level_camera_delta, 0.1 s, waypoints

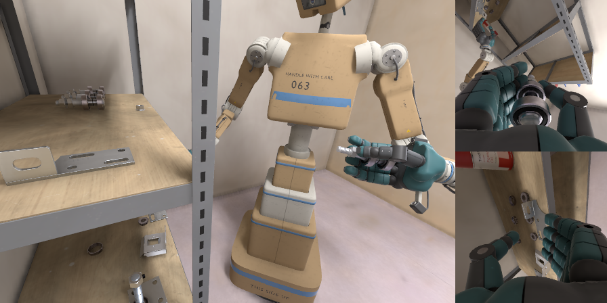R -239 523 804, -66 70 -27, 70 70 12, 52, tips 0 -40 180, 43 38 183, 14 38 183, -14 38 183, -43 38 183. L 360 200 485, -98 -9 19, -11 -57 -81, 18, tips 0 26 178, 43 -18 184, 14 -18 184, -14 -18 184, -43 -18 184. Camera 648, 3 40 91, 100 -7 0

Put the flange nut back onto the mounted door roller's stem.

R505450482509516465501t500500500i500500500m500500500r500500500l500500500 L499500500500500499485t500491497i500507498m500505499r500505499l500507498
